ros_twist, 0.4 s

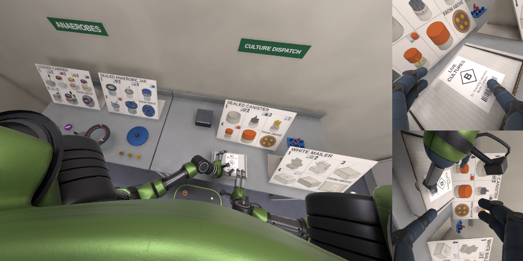R 246 -184 1014, 88 -9 -47, 47 4 88, 69, tips 0 -44 145, 12 42 147, -12 42 147. L 342 -137 936, 62 -54 -57, -77 -55 -31, 100, tips 0 59 145, 12 -58 147, -12 -58 146. Base. Camera 92 10 1789, 44 8 -89, 18 -98 0

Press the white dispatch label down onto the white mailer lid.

right_twist: {linear: {x: 0.000, y: 0.000, z: 0.000}, angular: {x: 0.00, y: 0.00, z: 0.00}}
right_gripper: {position: 0.069}
right_thumb: {thumb_x: 0.000, thumb_y: 0.000, thumb_z: 0.000}
right_index: {index_x: 0.000, index_y: 0.000, index_z: 0.000}
right_middle: {middle_x: 0.000, middle_y: 0.000, middle_z: 0.000}
left_twist: {linear: {x: -0.003, y: 0.000, z: 0.015}, angular: {x: 0.00, y: 0.00, z: 0.00}}
left_gripper: {position: 0.100}
left_thumb: {thumb_x: 0.000, thumb_y: 0.000, thumb_z: 0.000}
left_index: {index_x: 0.000, index_y: 0.000, index_z: 0.000}
left_middle: {middle_x: 0.000, middle_y: 0.000, middle_z: 0.000}
cmd_vel: {linear: {x: 0.000, y: 0.000}, angular: {z: 0.000}}
